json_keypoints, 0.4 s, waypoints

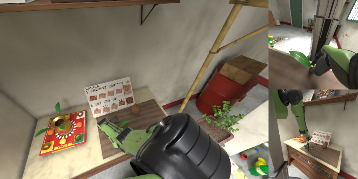R 338 -222 810, -20 -36 -91, -89 46 2, 0, tips 15 36 124, 16 55 125, 7 44 70, -10 40 62. Base. Head -50 45. Camera 102 -63 1650, 46 -54 -71, -77 -64 0
{"arm": {"points": [362.5, -179.2, 919.8, 347.0, -226.9, 810.3, 329.2, -217.7, 810.6], "thumb": [15.1, 35.8, 124.0], "index": [16.2, 55.3, 125.4], "middle": [6.6, 44.0, 69.9], "ring": [-9.9, 40.4, 61.5]}, "base": [0.0, 0.0, 0.000], "head": [-0.872, 0.784]}

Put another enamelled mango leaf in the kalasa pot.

{"arm": {"points": [362.0, -179.5, 937.4, 346.3, -227.0, 827.9, 328.6, -217.8, 828.2], "thumb": [15.9, 43.6, 121.7], "index": [17.9, 45.8, 121.9], "middle": [6.6, 44.0, 65.2], "ring": [-9.9, 41.4, 57.1]}}
